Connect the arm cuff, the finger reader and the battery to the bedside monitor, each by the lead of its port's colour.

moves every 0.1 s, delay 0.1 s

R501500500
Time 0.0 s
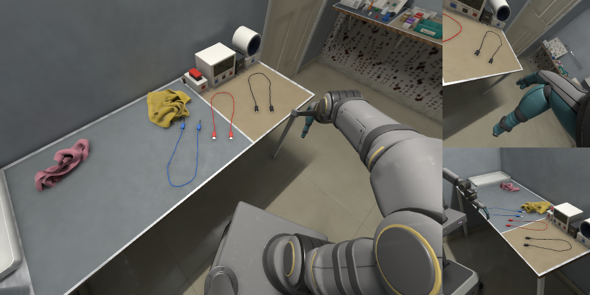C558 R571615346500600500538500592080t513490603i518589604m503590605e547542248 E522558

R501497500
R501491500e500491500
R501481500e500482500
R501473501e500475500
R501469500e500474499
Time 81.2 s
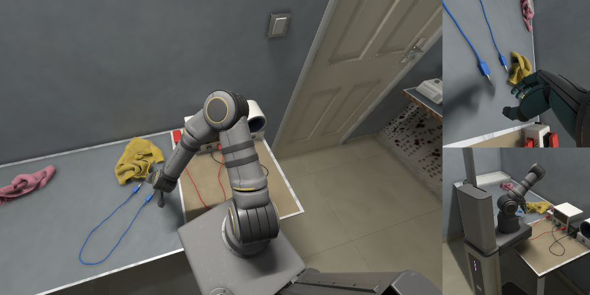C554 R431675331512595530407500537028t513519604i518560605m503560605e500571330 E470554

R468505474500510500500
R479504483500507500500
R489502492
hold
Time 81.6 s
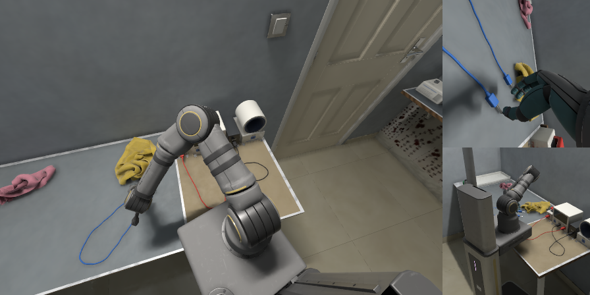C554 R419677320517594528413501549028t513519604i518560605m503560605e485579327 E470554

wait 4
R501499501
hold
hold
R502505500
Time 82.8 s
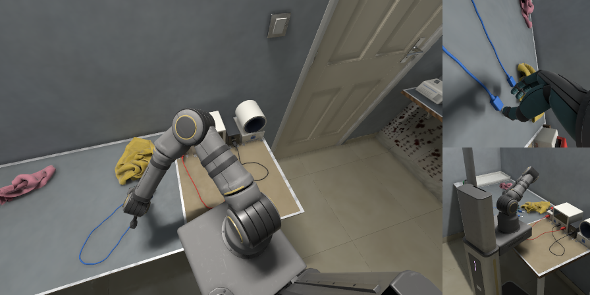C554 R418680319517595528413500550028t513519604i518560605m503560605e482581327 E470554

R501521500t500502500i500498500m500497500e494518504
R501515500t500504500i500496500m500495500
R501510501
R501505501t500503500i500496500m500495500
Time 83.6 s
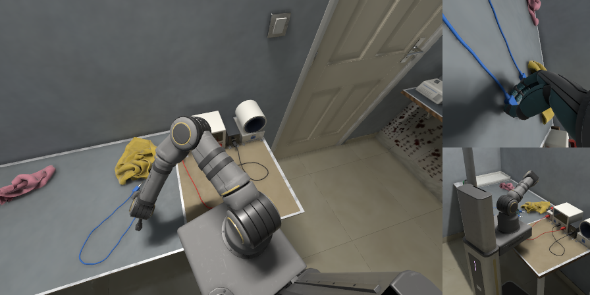C554 R418690319516594528413500549017t513524604i518554605m503552605e480588328 E470554

Ri500495500
Rt500506499i500497499m500498499
Rt501515496i499495497m500495498
Rt502521494i499492496m501494497
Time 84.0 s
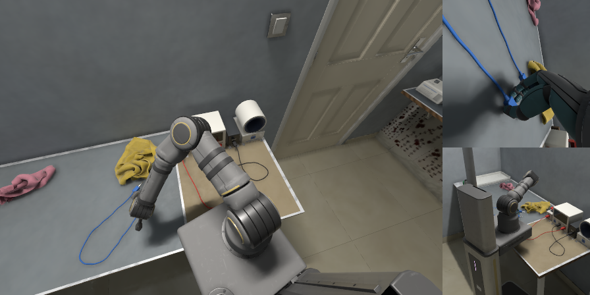C554 R418690319516594528413500549016t512522604i518550606m503551605e480588328 E470554

Rt502518494
Ri500490497m501493498
Rt502516495
R500496500m500493497
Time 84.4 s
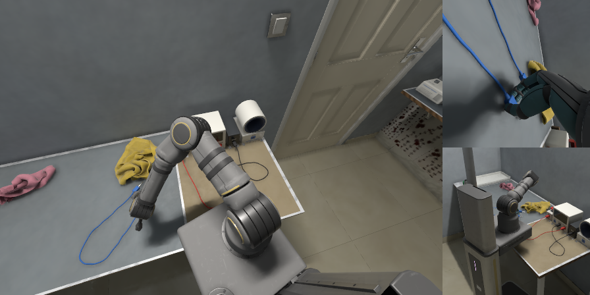C554 R418690319516594528413500549013t513526604i517551605m504551605e480588328 E470554

R502493501
R506485504500499500500
R513479509500498500500
R523472516500496500500
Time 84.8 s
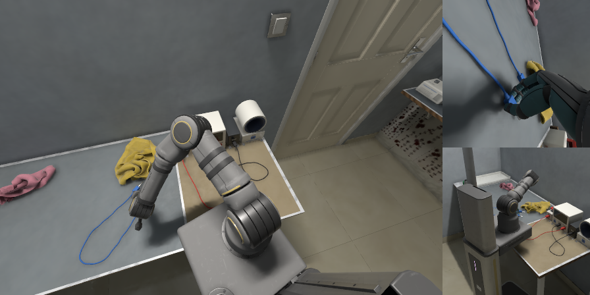C554 R419687320516594528413500549013t514525604i518551605m504550605e481586328 E470554

R532469523500494500500
R541471531500490500500e553461503
R547476536500487500500e560464501
R551485540500483500500e564471499
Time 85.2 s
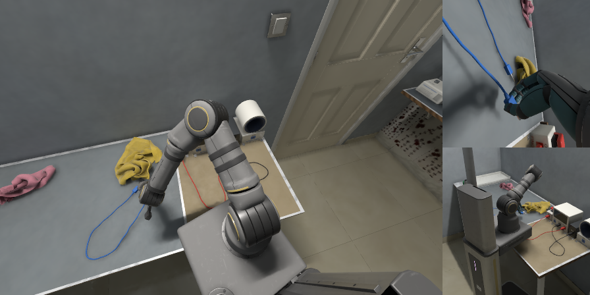C554 R428677327514594530410500543013t514525604i518551605m504550605e494574329 E470554

R552492542500481500500e565479498
R554498541500478500500e567489498
R557500539500477500500e570498497
R559504536499475499500e574509497
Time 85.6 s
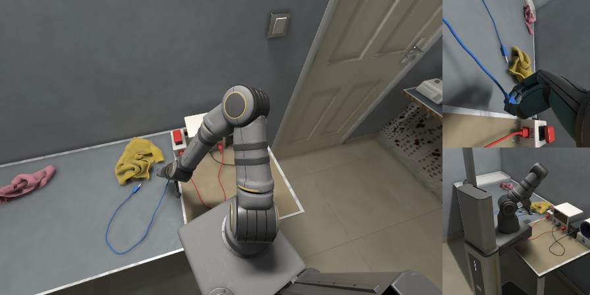C554 R446673341506594532402499521013t514525604i518551605m504550605e516566329 E470554

R559507533500474499500
R554509531500474500500
R547510528500475500500
R535509522500480500500
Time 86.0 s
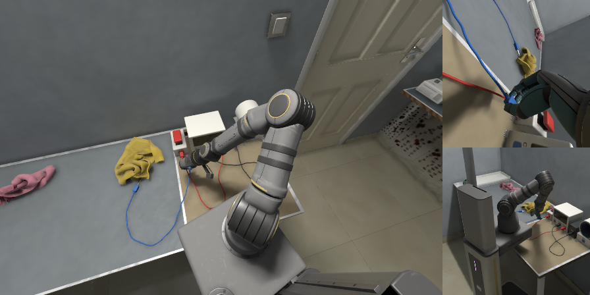C554 R465675352497594533400500490013t514525604i518551605m504550605e542571327 E470554

R523506515500486500500
R512503508
hold
R501500501500500499500
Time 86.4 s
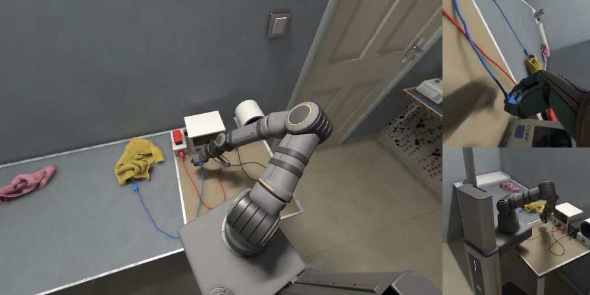C554 R475678358490594531404499471013t514525604i518551605m504550605e553578326 E470554

hold
hold
hold
R499502504500499500500
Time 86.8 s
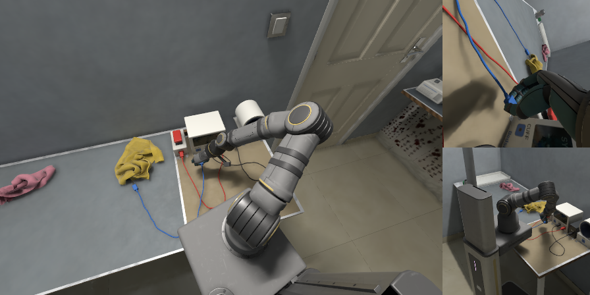C554 R476678359491594531404500471013t514525604i518551605m504550605e552578326 E470554

R498505508
R497510514499498500500
R496512518499498500500
R496510519
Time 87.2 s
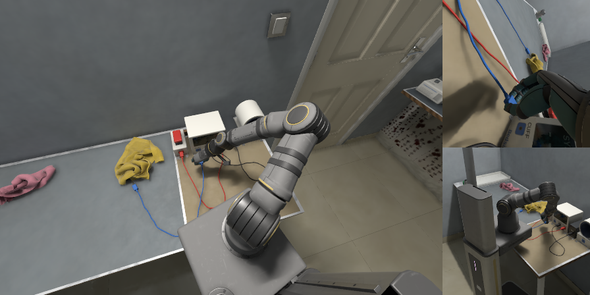C554 R475679361490595531405500469013t514525604i518551605m504550605e552580327 E470554

R496506517500499500500
R497503512
R498501508
hold
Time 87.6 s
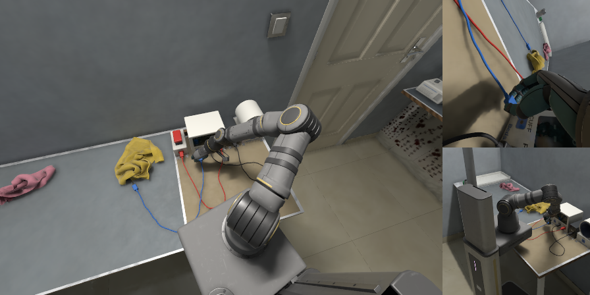C554 R474682367490595530405500468013t514525604i518551605m504550605e550584331 E470554

hold
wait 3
R499500500
hold
hold
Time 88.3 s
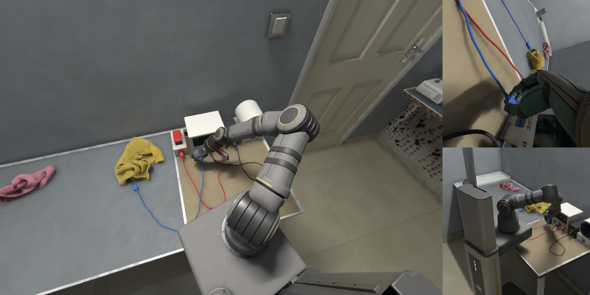C554 R473682368490595530405500468013t514525604i518551605m504550605e550585331 E470554

hold
R500499501
R500499502
R500499503
R499499505
R498499507
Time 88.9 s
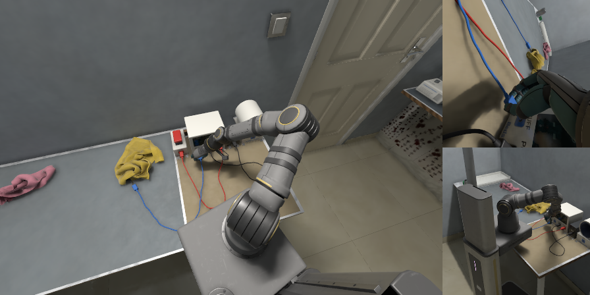C554 R473682368490595530405500468013t514525604i518551605m504550605e549585331 E470554

R498500509
R498500508
R498500508
hold
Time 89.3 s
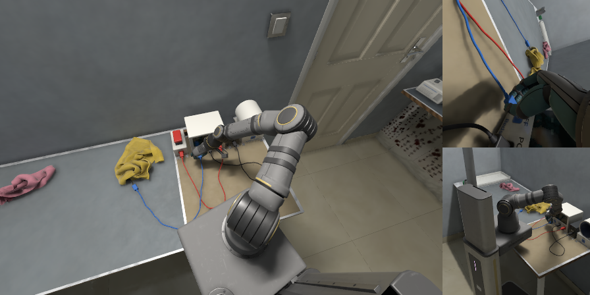C554 R473682371490595530405500468013t514525604i518551605m504550605e548585332 E470554

hold
hold
R500500503t500521492i499487495m500492497
Rt502535482i498478489m500487494
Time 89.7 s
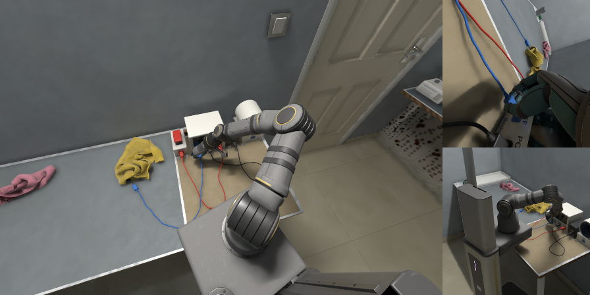C554 R472682372490595530405500468013t515525604i518551605m504550605e548586333 E470554

Rt505543471i498471483m500483491
R500500503t505543471
R500500504t506544470i497469482m500481490
R500500505
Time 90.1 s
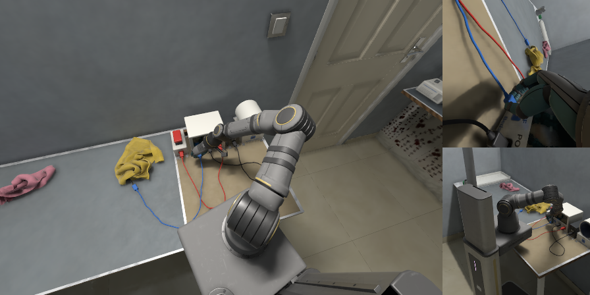C554 R472682372490595530405500468011t515527604i518550605m508550605e548586333 E470554

R500500507
R501500508
R501500510
R501500512
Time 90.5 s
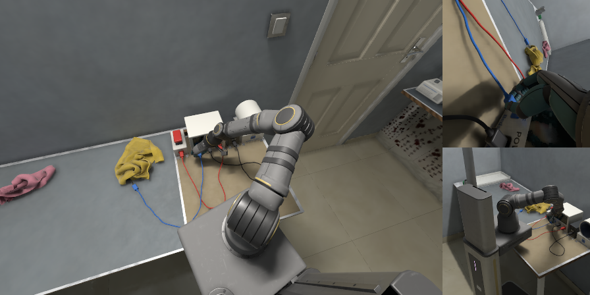C554 R472682374490595530405500467011t514527604i519551605m505551605e548587334 E470554

R501501514
R501501515
R501501515
R502501515t505542471i497468480m499479488
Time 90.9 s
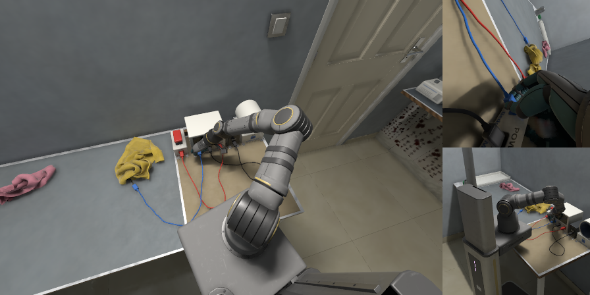C554 R472682376489595530406500467011t515528603i519551605m505551606e547588335 E470554

hold
Rm499480489
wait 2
R502501508t504538477i497471484m500482491
R501501505t502532483i498475488m500485493
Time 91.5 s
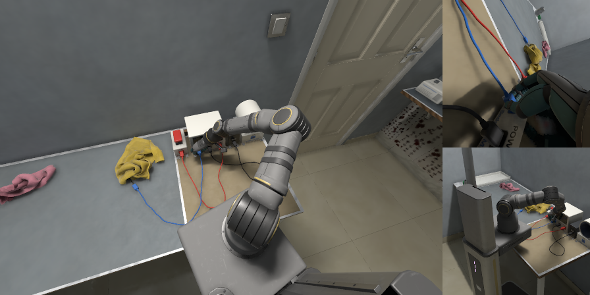C554 R472682377489595529406499467011t515528603i519552606m505552606e547588336 E470554

R500500501t501527487i498479490m500487494
R500500499t501524490i498482492m502488495
R500500498t501522491i499483493m500489495
Rt501516494i500488496m501492497
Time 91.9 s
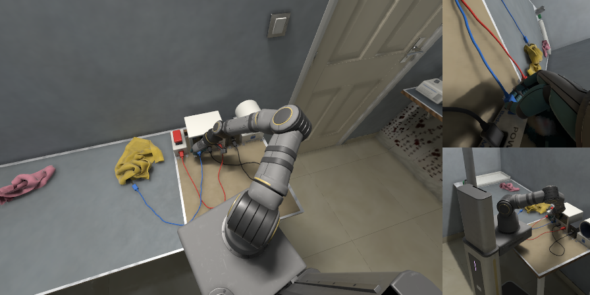C554 R472682376489595530406500467012t514527604i517551605m503551606e547587334 E470554

Rt501506498i501496499m500497499
R501499500500500500500t501500500i500501500m500501500
Rt501500500i500501500m500501500
Rt501499500i500502500m500502500
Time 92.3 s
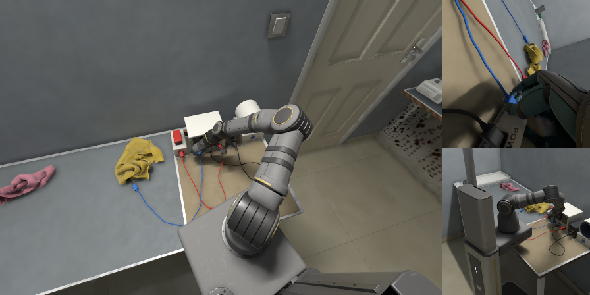C554 R472682376490595530405500468015t514525604i517553606m503553606e547587334 E470554

R500500500t500499500i500502500m500502500
Rt500495499i500505499m500506499
Rt499493500i500507500m500507499
Rt499495500i500505500m500505499
Ri501502500
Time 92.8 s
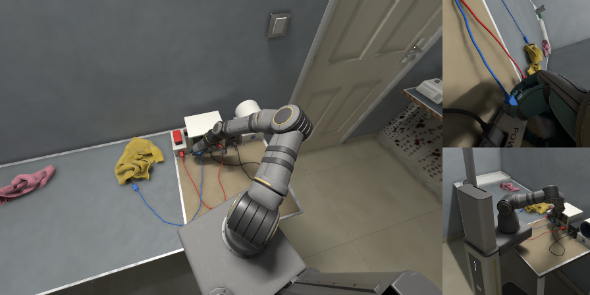C554 R472682376490595530405500468024t514521604i517558605m503558606e547587334 E470554

hold
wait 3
R500497499
R500493498
R500486495
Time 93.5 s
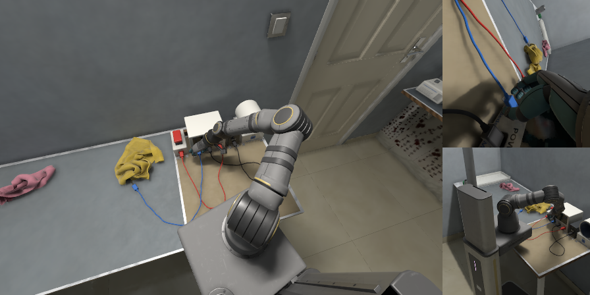C554 R472682375490595530405500468029t513519604i518560605m503560605e547587334 E470554

R498479492500499500500
R491477486500498500500
R480478480500496500500
R465486474500494500500
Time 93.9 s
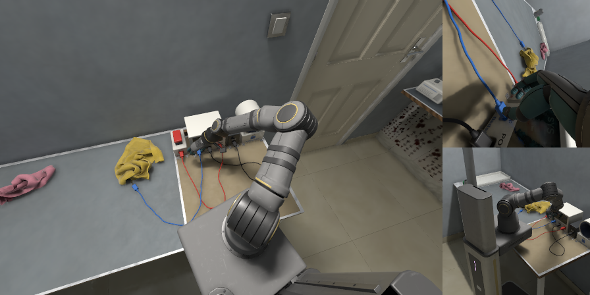C554 R470675372489595531406500466029t513519604i518560605m503560605e547582331 E470554

R452493469500492500500
R443499466500490500500
R439501465500489500500
R438502465500489500500
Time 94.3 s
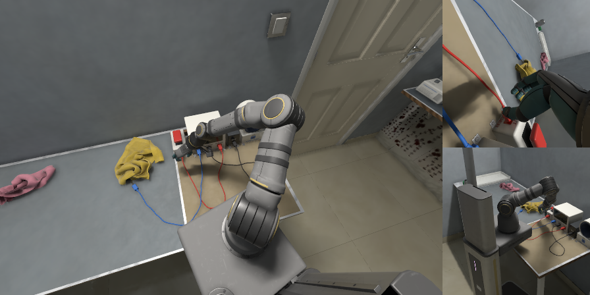C554 R453672361487595529410500457029t513519604i518560605m503560605e538578333 E470554

R437502465500489501500
R437502464500489501500
R437502464500489501500
R437504464500489500500
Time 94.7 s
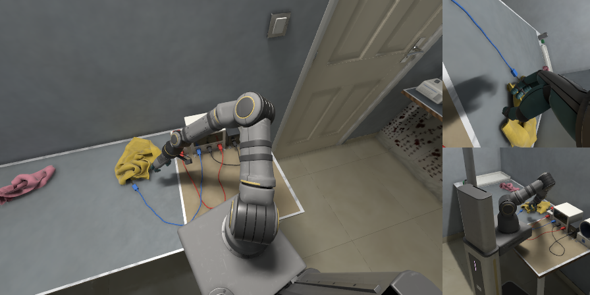C554 R431673349482595527416500445029t513519604i518560605m503560605e521579337 E470554

R439505465500490500500
R444507468500491500500
R451507472500492501500
R463506479500493501500
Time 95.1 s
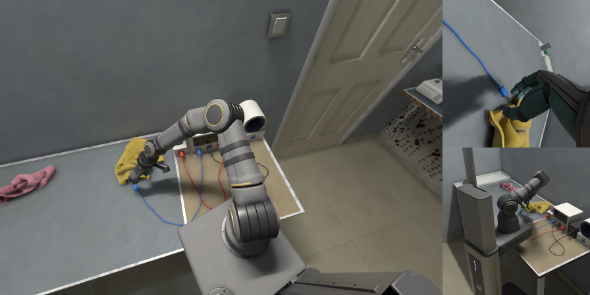C554 R410675337480595525424501436029t513519604i518560605m503560605e502582337 E470554

R475504486
R488502493
R496501497500499500500
hold
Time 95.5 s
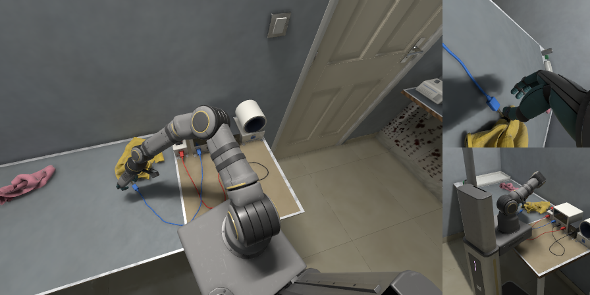C554 R401677332478595524427500432029t513519604i518560605m503560605e492586335 E470554

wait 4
R501499501
hold
hold
R501504501
R501510501
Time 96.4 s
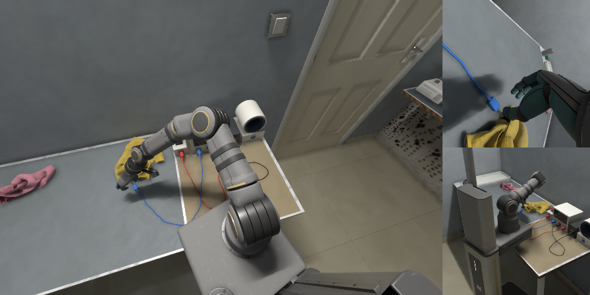C554 R401677332478595524427500431029t513519604i518560605m503560605e492586335 E470554

R502519501
R502524501
R502524501
R501521501t499502500i500497500m500497500
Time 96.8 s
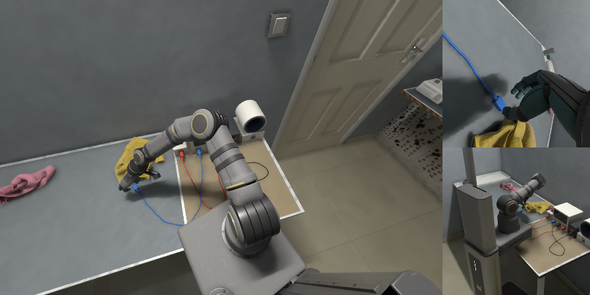C554 R401683332478595524427500431029t513519604i518560605m503560605e491590336 E470554

R501516500t499504500i500495500m500495500
R501510501
R501505501t500503500i500495500m500495500
Rt500503500i500495500m500495500
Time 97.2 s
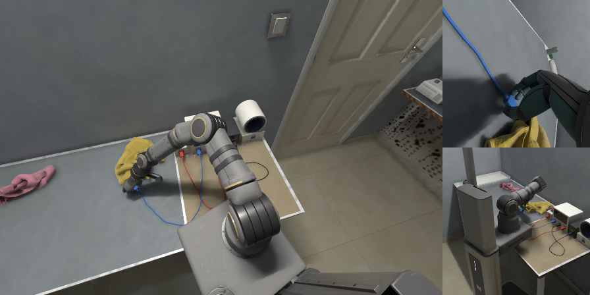C554 R401689332478595524427500431022t512521604i518556605m503556605e490595337 E470554

Ri500495500m500495500
Rt500503501i500495500m500495500
Rt500499501i500494500m500499500
Rt500503499i500497499m500499499
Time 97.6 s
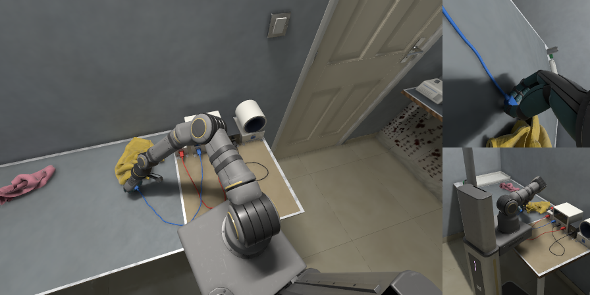C554 R401689332478595524427500431016t513523604i518551606m503552606e490596337 E470554

Rt501511496i499494497m500497498
Rt502518494i499491496m501495497
Rt502518494m501494498
Rt501514496
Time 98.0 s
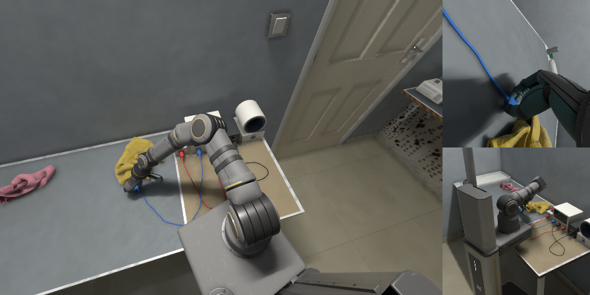C554 R402690332478595524427500431013t513524604i518550605m503551605e490596337 E470554

Rt501511498i500493498m500496499
R502498498t501511497
R505496496
R511490492
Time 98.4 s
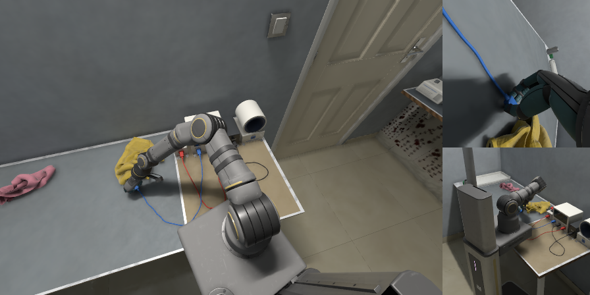C554 R402689332478595524427500431013t513524604i518550605m504551605e490595337 E470554

R517484489
R526477489
R535474491t501512497i499492497m500495498
R545474500500501500500t501514496i499491497
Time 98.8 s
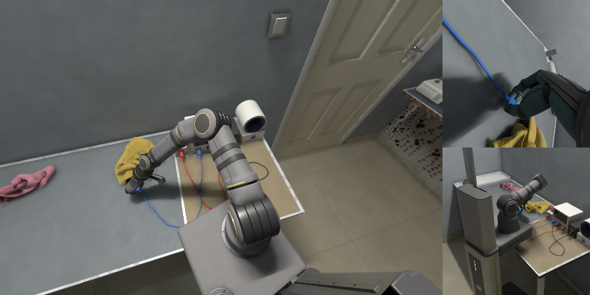C554 R407685329478595524427500431013t513524604i518550605m504551605e495589337 E470554

R554478508t502516495i499490496m500494497
R562483518500502500500i499489496
R567487524500502500500e565487499
R570490527500503500500e567491494
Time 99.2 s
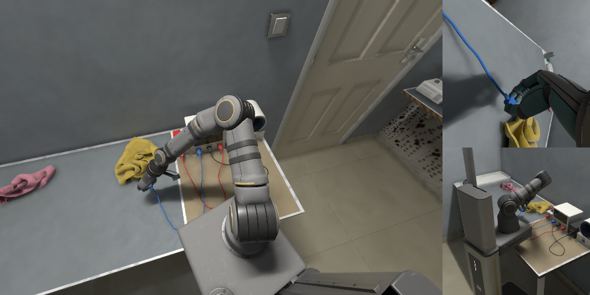C554 R424677330478594524426500432013t513525604i517550605m503550605e511580337 E470554

R570492528499504500500
R570495528499505500500
R570497529500505500500
R571499529500506499500
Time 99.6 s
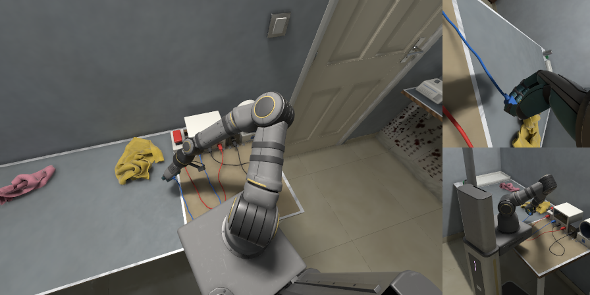C554 R449674340479594525423500436013t513525604i517550605m503550605e535578334 E470554

R571499529500506499500
R571500529500507499500
R570500529500507500500t500517494m500495498
R570500529499507500500
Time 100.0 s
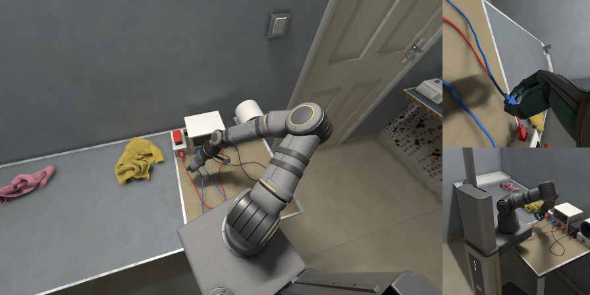C554 R474673350481594527419500442013t513525604i517550605m503550605e555579324 E470554

R570500528499507500500e528504471
R570501528500507499500e523504474
R570501528500508499500
R570503529500508499500
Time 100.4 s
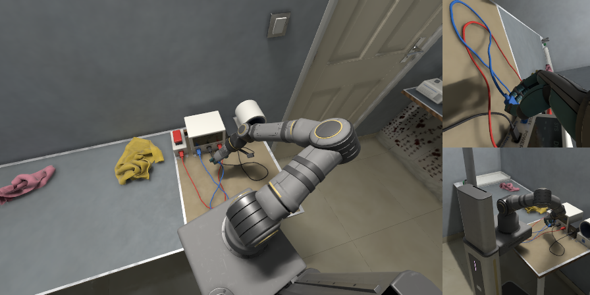C554 R499673360483594528414499449013t512525604i517550605m503551605e566581314 E470554

R570505529500509499500t501513496i500490497m501495499
R569507528500510500500t500511497i500492497m501496499
R568508528500510500500
R563508526500510500500
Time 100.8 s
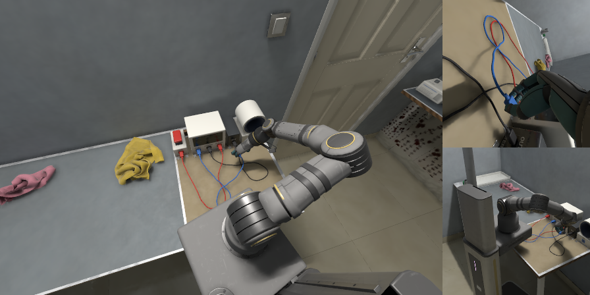C554 R524675370486594530409500458013t512525604i517550606m503551606e572586308 E470554

R555508523500509499500
R541506517500507499500t501514496i500491497m500495498
R527504511500505499500t501511497i500493498m500496498
R514501506
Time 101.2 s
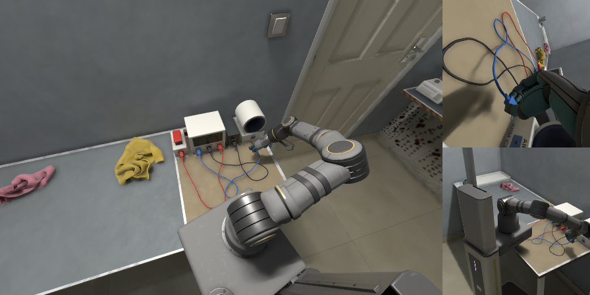C554 R544678378489594531405499468013t512524604i517550605m504551606e574592308 E470554

hold
hold
hold
hold
hold
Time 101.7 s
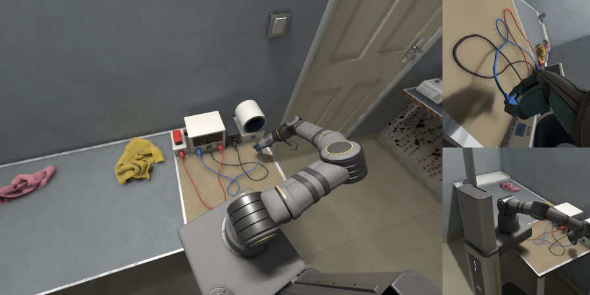C554 R548678379490595531404500471013t512525604i518550605m503551605e575593308 E470554

R499500501
R498500501
hold
R498500500
R499500500
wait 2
